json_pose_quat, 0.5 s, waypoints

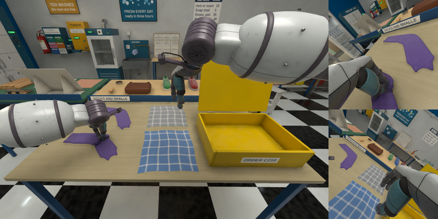R 719 -61 280, 1 -1 -100, 100 9 1, 56, tips 22 19 154, 34 96 155, 9 96 155. L 767 350 21, 1 -1 -100, -64 -77 0, 0, tips 21 -47 154, 33 -62 155, 10 -64 154. Base. Head 0 32. Camera 245 -1 520, 85 0 -52, 0 -100 0
{"right": {"position": [0.719, -0.061, 0.280], "rotation": [0.007, 0.673, 0.739, 0.000], "gripper": 0.056, "thumb": [0.022, 0.019, 0.154], "index": [0.034, 0.096, 0.155], "middle": [0.009, 0.096, 0.155]}, "left": {"position": [0.767, 0.350, 0.021], "rotation": [0.002, 0.941, -0.338, 0.003], "gripper": 0.000, "thumb": [0.021, -0.047, 0.154], "index": [0.033, -0.062, 0.155], "middle": [0.010, -0.064, 0.154]}, "base": [0.000, 0.000, 0.000], "head": [-0.001, 0.550]}

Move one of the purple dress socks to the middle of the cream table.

{"right": {"position": [0.720, -0.061, 0.279], "rotation": [0.006, 0.673, 0.739, 0.000], "thumb": [0.022, 0.020, 0.154], "middle": [0.009, 0.095, 0.155]}, "left": {"position": [0.768, 0.350, 0.032], "rotation": [0.002, 0.941, -0.338, 0.002], "thumb": [0.024, -0.075, 0.144], "index": [0.030, -0.049, 0.150], "middle": [0.007, -0.053, 0.148]}, "head": [-0.003, 0.550]}
